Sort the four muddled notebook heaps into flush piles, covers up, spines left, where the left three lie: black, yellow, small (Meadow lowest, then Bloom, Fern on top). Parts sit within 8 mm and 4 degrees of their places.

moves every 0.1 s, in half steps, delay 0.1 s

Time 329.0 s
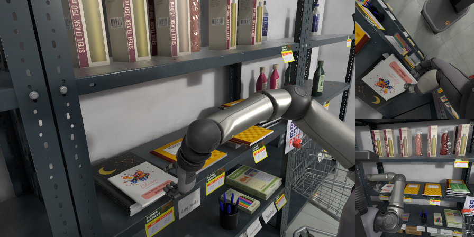C517 R491579393434537566526593474027t513520604i518559605m503559605r489560602e572536408

hold
hold
R521500518498500499500
R544502542
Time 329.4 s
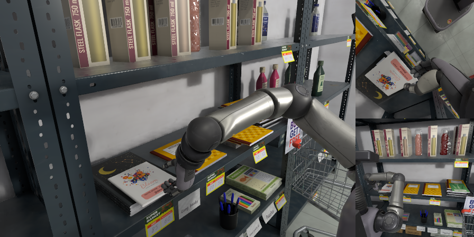C517 R490576392434534566524594476027t513520604i518559605m503559605r489560602e572536407

R570502569497502497500
R587502586497502497500
R601502600496502494500
R612504610496500494500
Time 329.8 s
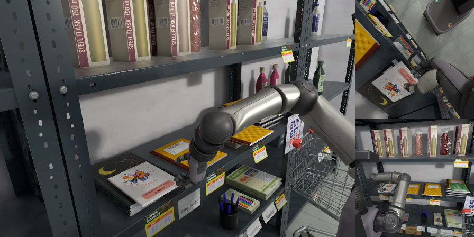C517 R500577402434536566525593474027t513520604i518559605m503559605r489560602e582535417

R623504621494500493500
R629504628494502493500e653546570
R636504632494502493500e661558556
R639506635495502492500e662570540
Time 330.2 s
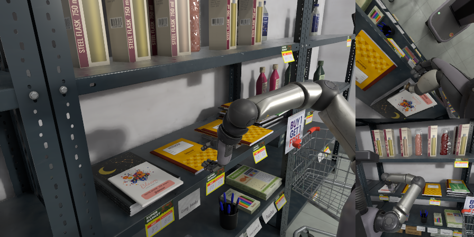C517 R518578419435539565528592472027t513520604i518559605m503559605r489560602e606539430

R640506638495502492500
R640504638494502493500
R639504637494502493500
R634506633494502493500
